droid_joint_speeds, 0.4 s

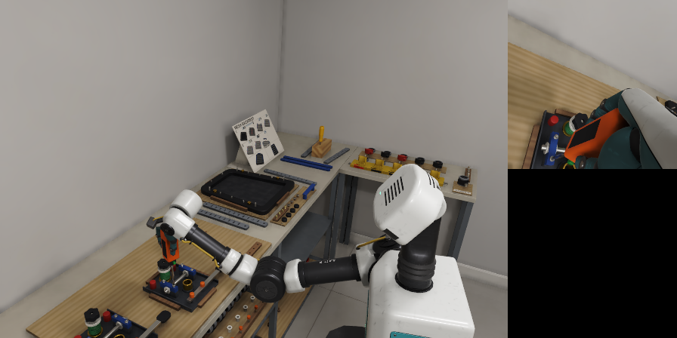R joints 66 -4 60 -22 -91 28, 695 -251 1019, 0 0 -100, 85 -53 -1, 36, tips 14 21 124, 20 71 126, 4 72 125, -13 71 121, -27 69 109. Torso joints 300. Base. Camera 153 659 1773, 25 -87 -42, -96 -29 2

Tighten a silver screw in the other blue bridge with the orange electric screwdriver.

[-0.05, -0.01, 0.11, -0.01, -0.05, -0.02, 0.79, 0.000, 0.000, 0.000, 0.000, 0.000, 0.000, 0.000, 0.000, 0.000, 0.000, 0.000, 0.000, 0.000, 0.000, 0.000, 0.000, 0.000, 0.000, 0.000]
